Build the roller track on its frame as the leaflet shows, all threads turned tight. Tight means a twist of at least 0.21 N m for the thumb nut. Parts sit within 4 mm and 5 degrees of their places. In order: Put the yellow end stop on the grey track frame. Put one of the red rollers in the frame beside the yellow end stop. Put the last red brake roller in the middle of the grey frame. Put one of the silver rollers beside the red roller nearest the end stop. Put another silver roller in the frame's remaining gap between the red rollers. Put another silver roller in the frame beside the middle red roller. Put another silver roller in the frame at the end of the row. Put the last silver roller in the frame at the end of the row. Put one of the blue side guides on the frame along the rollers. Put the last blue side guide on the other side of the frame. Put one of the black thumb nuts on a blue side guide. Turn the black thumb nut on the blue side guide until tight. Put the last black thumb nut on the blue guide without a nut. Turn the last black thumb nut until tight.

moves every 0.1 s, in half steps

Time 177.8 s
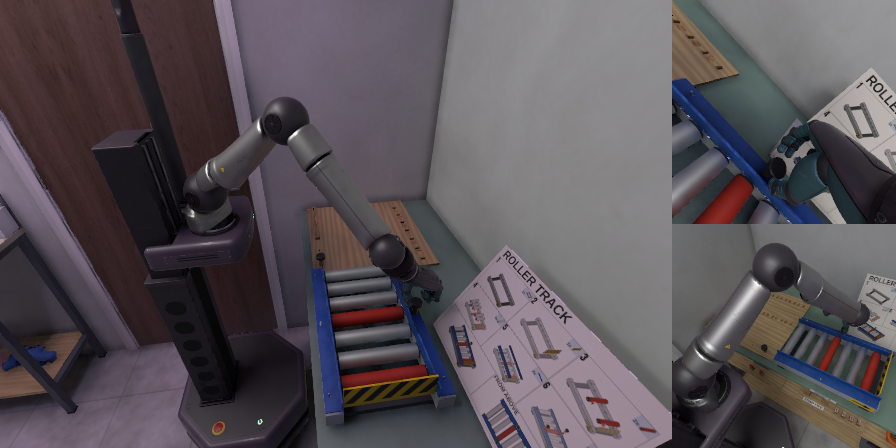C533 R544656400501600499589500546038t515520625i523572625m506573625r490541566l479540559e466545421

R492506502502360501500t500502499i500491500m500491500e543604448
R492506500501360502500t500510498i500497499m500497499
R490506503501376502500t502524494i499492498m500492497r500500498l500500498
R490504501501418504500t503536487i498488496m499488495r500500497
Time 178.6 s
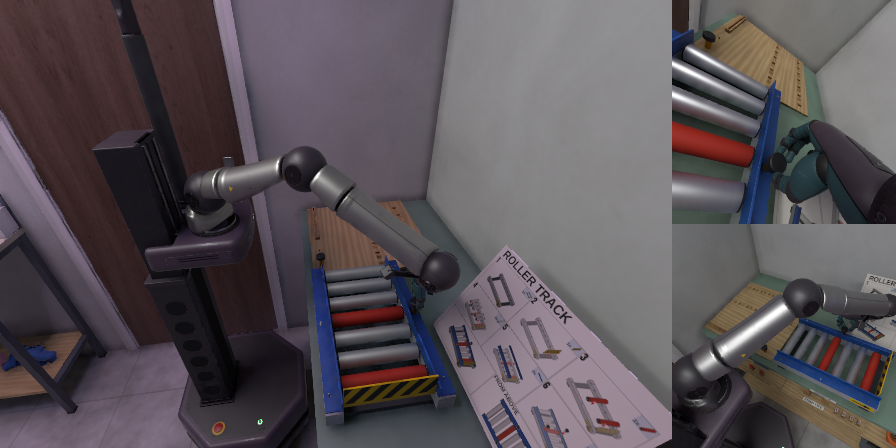C533 R543656399501600501515499599022t514529623i523568625m505564623r490541562l479540556e475567412

Rr500500497l500501498
R493504506499502502500t507537483i497479493m500487494l500500498
R493504506499534502500t507536484m500488495r500501497l500500498
R493504504499576502500t507535484i497480493l500501498
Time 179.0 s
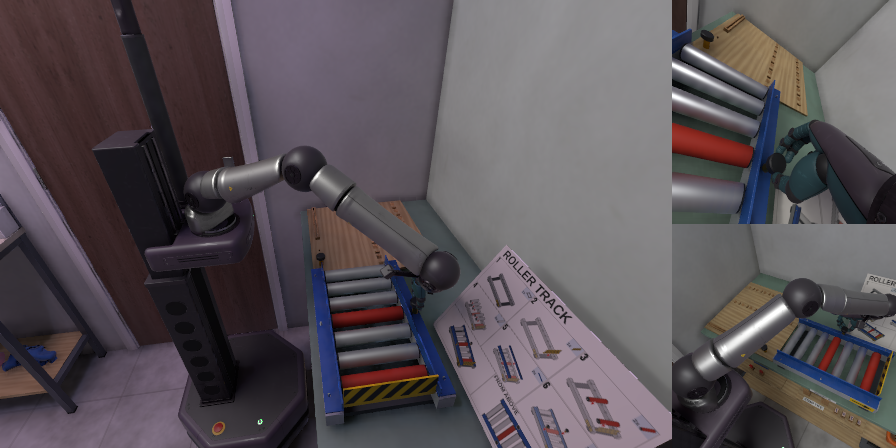C533 R544656400501600500518500598022t513529623i525567625m506563623r490541558l479541553e474566412

R493502504501614504500t507534485m499489495e465404531
R493502504501632504500t507534486i496481494r499501499l500501499e463400544
R493502506501638502500t508533486m500490496e464406556
R493502506501640502500e468416563
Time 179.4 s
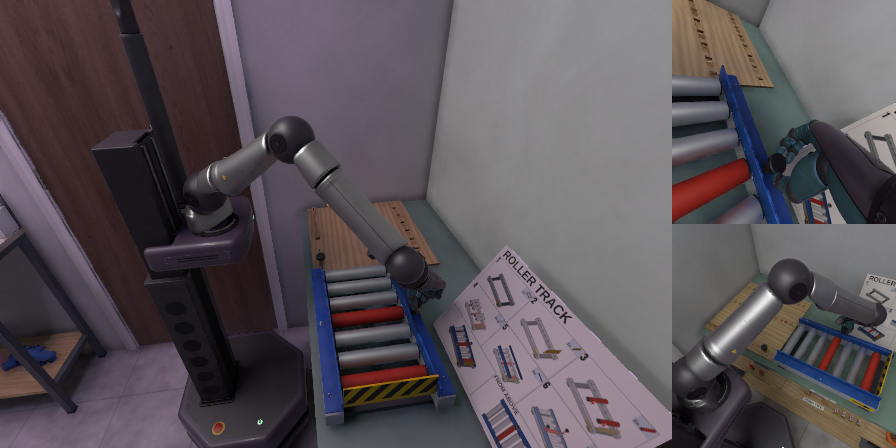C533 R543656399500600500569499573021t513528623i524567625m505562623r490542556l478542551e468550418

R494502508501640502500t508533487i497482494m500492497r500501499e475430572
R494502508501638502500t507532487i498483494e486446583
R496502507500626500500m500493497e497466590
R496504507500608500500t508532488i498484495
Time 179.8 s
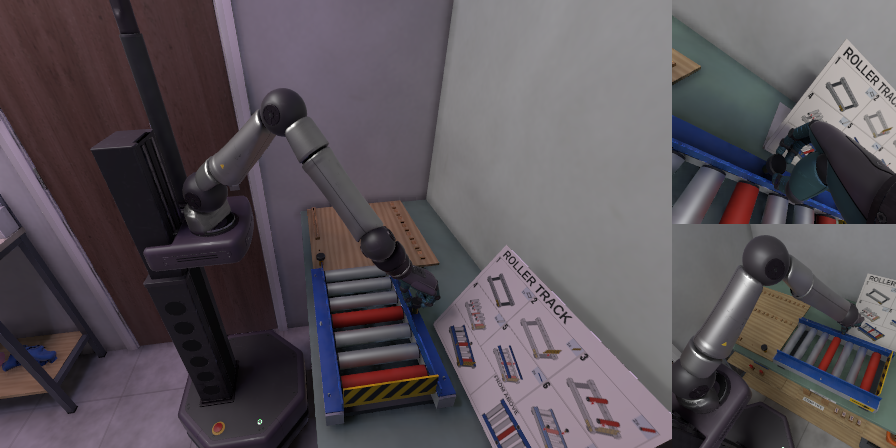C533 R543656399500600500600500503022t513528624i524567625m505562623r490543556l478542551e465540429

R498504507500594500500
R498506507500586500500t509530488
R500506508500582500500m500493497
R502504508500580500500t509530488
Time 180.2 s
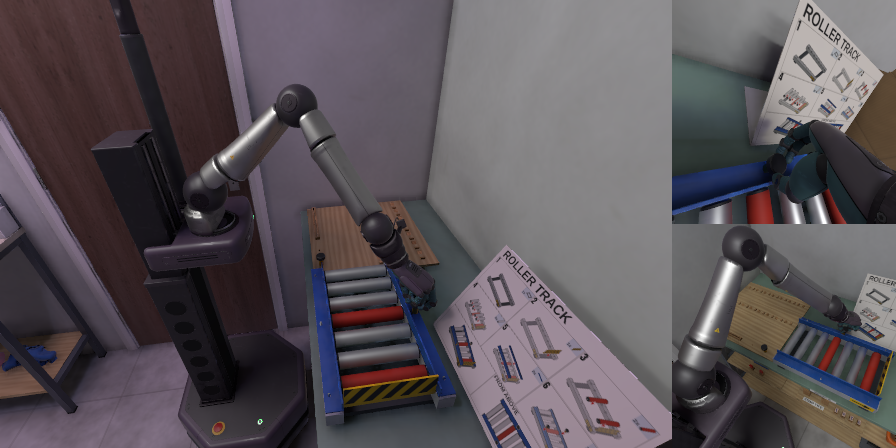C533 R542657399500600501584501446022t513528624i524567625m505563623r490543556l478542551e470544454

R504502507498580501500t509531488m500492497
R506500507498584501500t510532487i497483494
R506500507496590499500
R506500507496596499500
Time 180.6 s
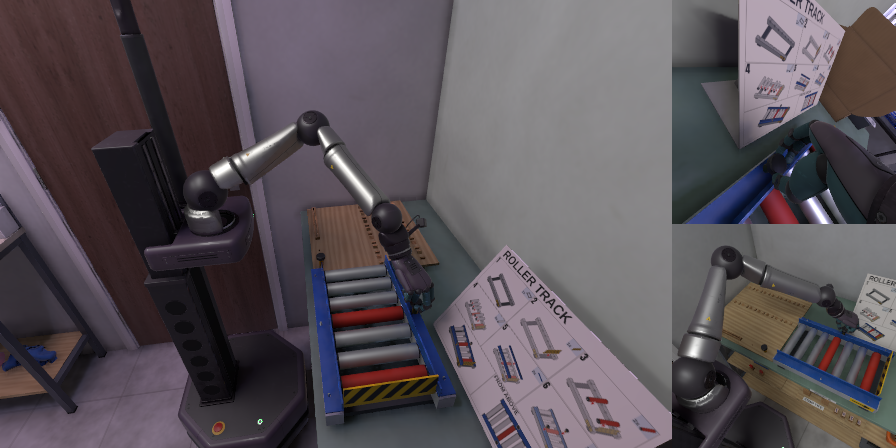C533 R541657400500600502551502414022t513528624i524567625m505563623r490543556l478542551e475569484

R508500506496608499500e514662548
R508500506498620499500e521638502
R507502504498630499500e535610455
R507502502498626501500t510527490i497486495m501493497
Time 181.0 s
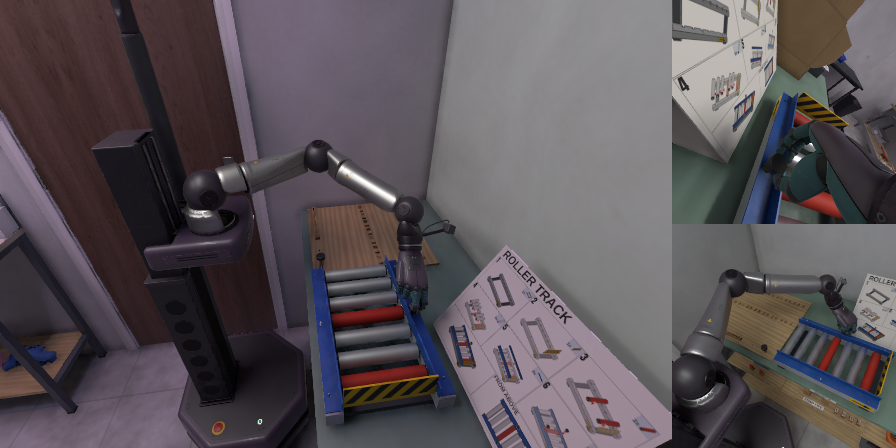C533 R541656400500600501489501401022t512528623i524567625m505563623r490543556l478542551e478592488

R506502500496558501500t504510498i499494499m500497499
R506502498498476501500t500499500i500501500m500501500
R506500498498410499500t501497500i501503500m500502500e470468561
R504498499499380498500t502495500i500505500m500504500
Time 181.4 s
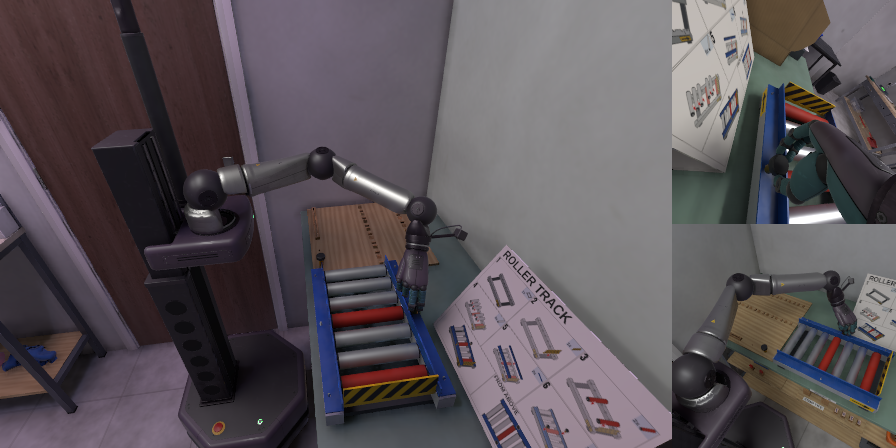C533 R542657400500600501474501404025t510526624i524568625m505565623r490543556l478542551e479593486

R500494500498380499500t504494500i500506500m501506501r500499502l500500502
R496492499496390499500i500502500m501506501r500498506l501498505
R493496498496400499500t502498501i500500501r500499505l500499503
R493498498498408499500t501500501m501501501l501498505
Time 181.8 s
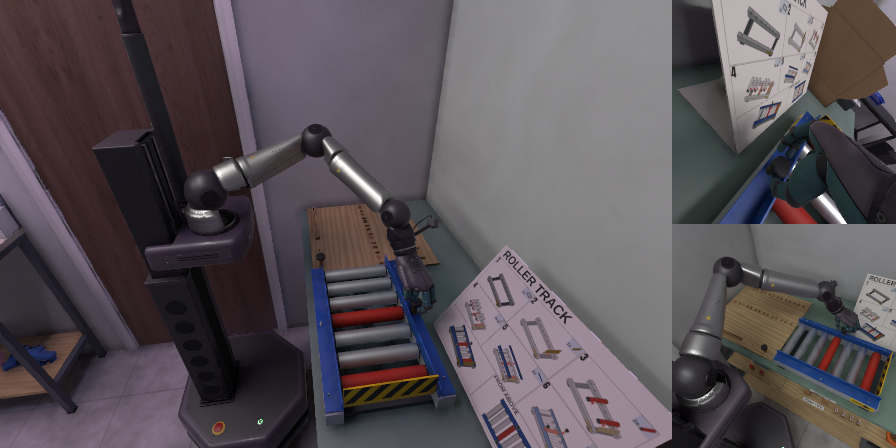C533 R543657400500600502545502411038t514520624i524573625m506573625r490541561l478541555e476574487

R496500499498414499500r500498503
R496498499498418499500r500498504
R498496501498420499500r500499503l500500502
R500494500498420499500
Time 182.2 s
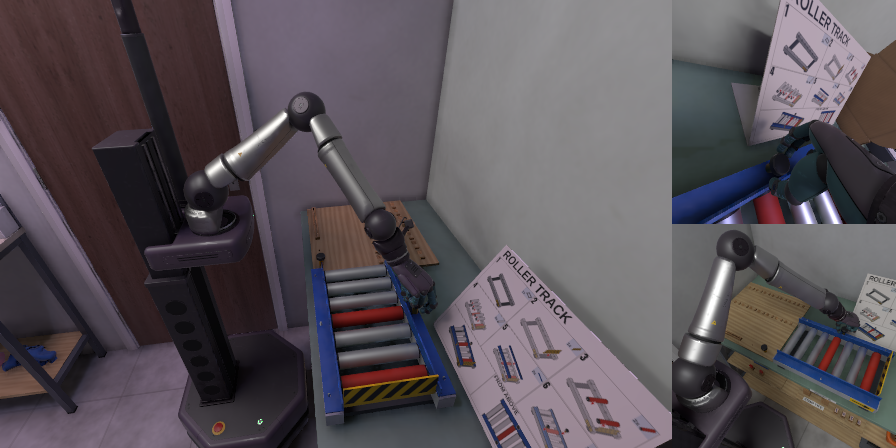C533 R542658400499600501577501437037t515521625i524572626m506573625r490539564l479539558e472547459

R502490501499420498500r500501501
R502490501499416498500r500501501
R505490503499402498500
R503496503501384498500
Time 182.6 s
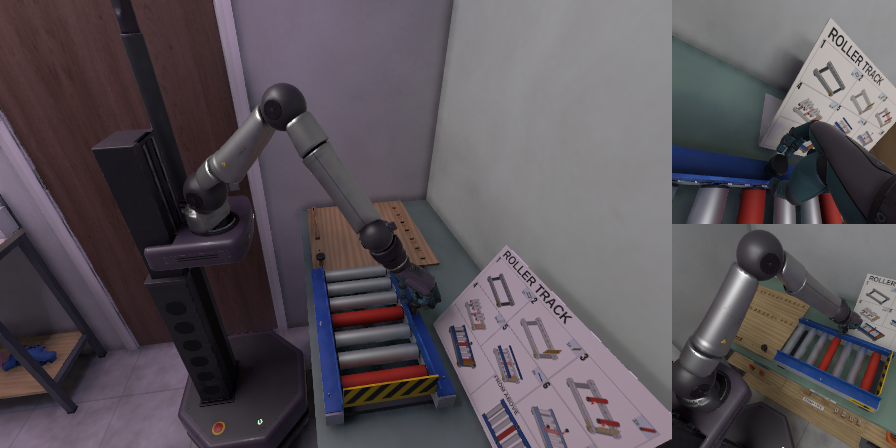C533 R542656400499600500599501484037t515521625i524572626m506573625r490540566l478539560e463539429

R503498503502370499500
R499502502502362499500
R494504502502360499500
R492508500502360501500i499494500m500495500
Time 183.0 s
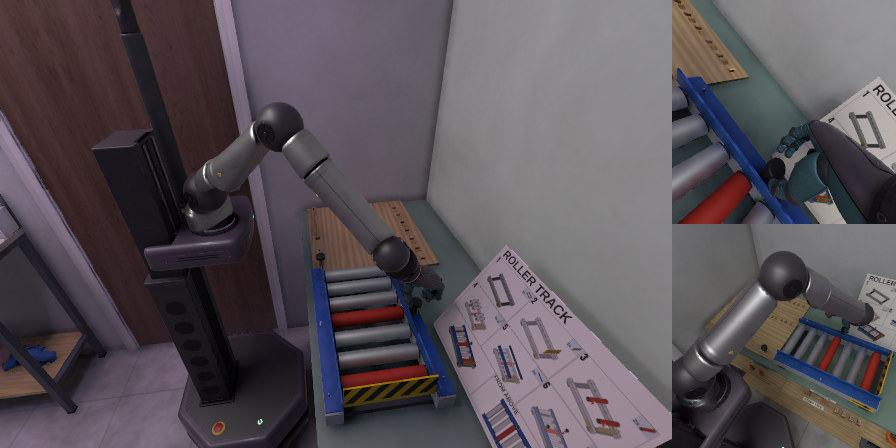C533 R544656400501600499583500556038t515519625i524572626m506573625r490540566l478539560e464547414

R492508500501360502500m500490500
R490508501501364504500i500494500m500495500e556624478
R490506501501402504500i500494500m500495500
R490506503501450504500t501511498i500494498m500497498r500500499
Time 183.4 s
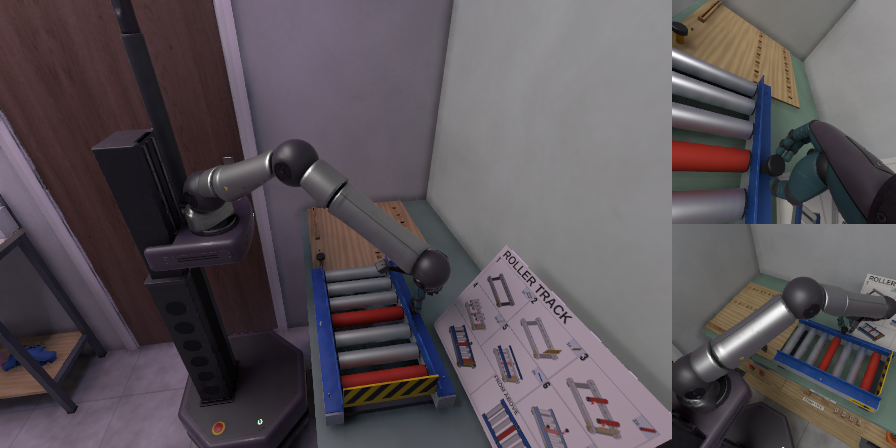C533 R544656400501600500524500597031t515520625i524566626m506565625r490540566l478539560e472564409

R492502500501518502500t502526493i498488496m499490496r500500497l501500498
R494500500501574502500t504538485i497481492m499485492
R494500500501612502500t505540482i497477491m499483492r500500497l501500497
R494500502501630502500t507540482i497476491m499482492r500500497e456400534
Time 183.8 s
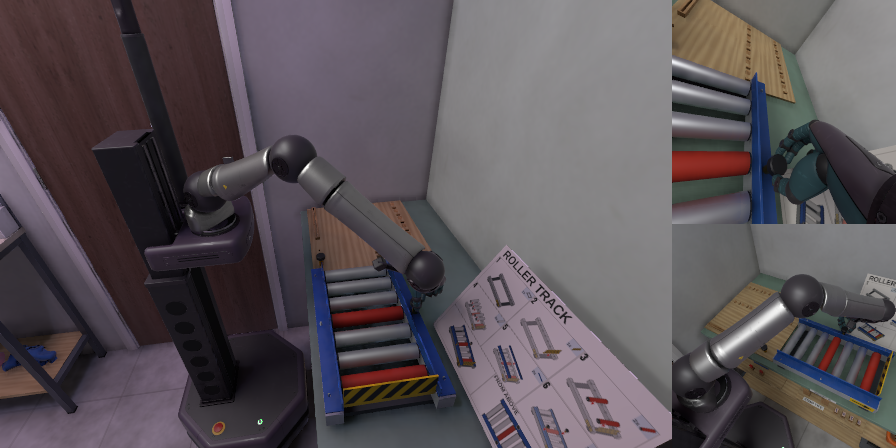C533 R543657400500600501547499588022t512527623i524565625m506562624r490540563l479539557e469558409

R494498502501636502500t508539483r500500497l500500498
R494498502501640502500t509535485i495479492m500485493r500500497l500500498
R492498502499640502500t510530489i495483494m502490495l500500498
R493500504498640501500t510525492i495486495m502493497r500501497l500501498
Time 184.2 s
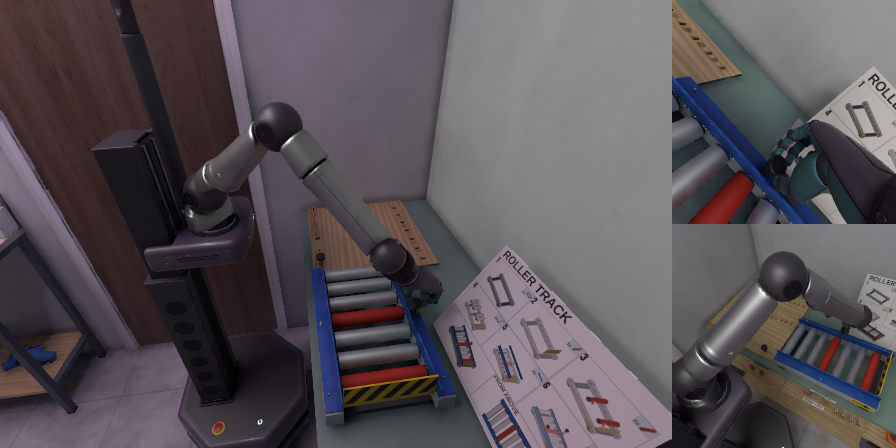C533 R543657399500600501595500530020t511527624i526564625m505559624r490540559l479540554e462544417

R491500507500624500500t509521494i495487496m501495498l500501498
R492500509500606500500t508518495i496489496m501496498l500501498
R495502510500590500500t507516496i497489497m501497499r500501499l500501498
R496502509500582500500t506515496i497489497m501498499e557540704
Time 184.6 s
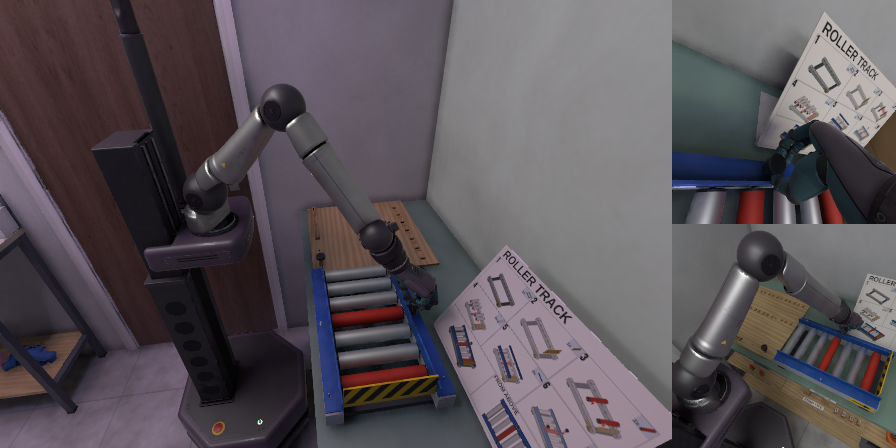C533 R542657399500600500594500467022t514526624i525566626m506560624r490541557l478541552e465539434

R499502511500580500500t506517496i497486496m500496499r499501499l500501499e557574725
R501500510500578500500t507521494i497484495m500494498r499501499e551612733
R503498510498578499500t507527491i497481494m500491497r500501499
R503498510498582499500t507528490i497481493
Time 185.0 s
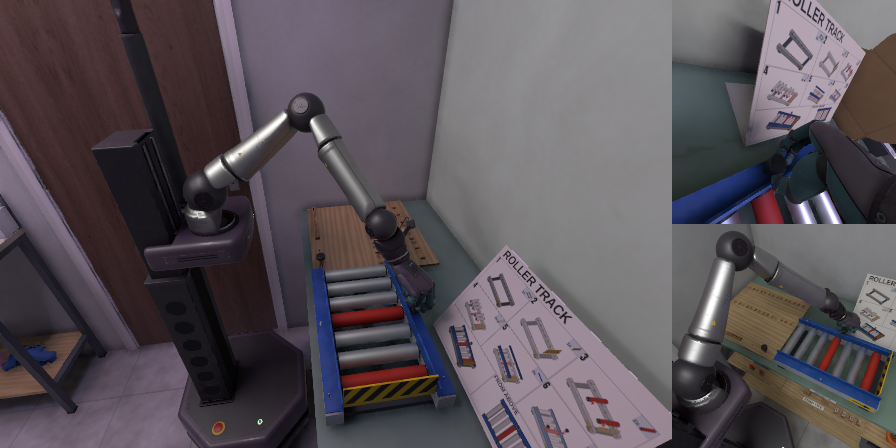C533 R542657399500600501571501429022t514526624i524565626m506560624r490542556l478542551e474553469

R505496511498590499500
R505496511498598499500t508527491i497482494
R507498510498612499500
R507498510498624499500t509524492i498484495m500493497e524642504
